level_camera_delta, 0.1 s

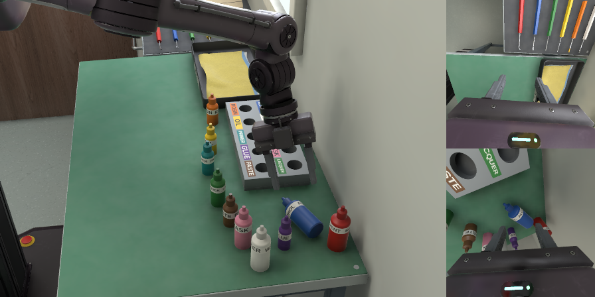R 131 719 816, 22 90 -37, 96 -26 -5, 60. L -201 659 1444, 20 98 2, 97 -21 13, 60. Base. Camera 1610, 0 62 79, 100 1 0

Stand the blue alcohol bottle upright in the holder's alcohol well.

R502503497491487504500 L500500500 B500500500
